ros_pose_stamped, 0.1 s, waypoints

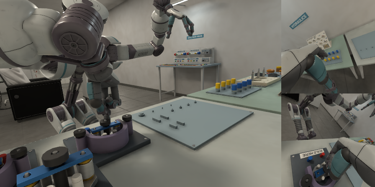R 596 -353 71, 1 0 -100, -36 93 0, 0, tips 30 54 100, 26 60 154, 9 54 93. L 539 380 347, 0 0 -100, -100 0 0, 119, tips 22 14 152, 30 -130 154, 6 -130 154. Camera 941 -677 241, -55 80 -23, 83 55 -7
right_pose: {position: {x: 0.5965, y: -0.3526, z: 0.0711}, orientation: {x: -0.184, y: 0.983, z: 0.001, w: 0.004}}
right_gripper: {position: 0.0000}
right_thumb: {thumb_x: 0.0296, thumb_y: 0.0543, thumb_z: 0.0998}
right_index: {index_x: 0.0258, index_y: 0.0597, index_z: 0.1536}
right_middle: {middle_x: 0.0088, middle_y: 0.0543, middle_z: 0.0928}
left_pose: {position: {x: 0.5389, y: 0.3800, z: 0.3473}, orientation: {x: -0.707, y: 0.707, z: 0.000, w: 0.001}}
left_gripper: {position: 0.1190}
left_thumb: {thumb_x: 0.0215, thumb_y: 0.0136, thumb_z: 0.1519}
left_index: {index_x: 0.0299, index_y: -0.1296, index_z: 0.1536}
left_middle: {middle_x: 0.0058, middle_y: -0.1301, middle_z: 0.1545}

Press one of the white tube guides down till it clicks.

right_pose: {position: {x: 0.5963, y: -0.3534, z: 0.0584}, orientation: {x: -0.183, y: 0.983, z: 0.003, w: 0.002}}
right_thumb: {thumb_x: 0.0299, thumb_y: 0.0554, thumb_z: 0.0997}
right_index: {index_x: 0.0257, index_y: 0.0591, index_z: 0.1538}
right_middle: {middle_x: 0.0088, middle_y: 0.0543, middle_z: 0.0927}
left_pose: {position: {x: 0.5387, y: 0.3805, z: 0.3471}, orientation: {x: -0.707, y: 0.707, z: 0.000, w: 0.000}}
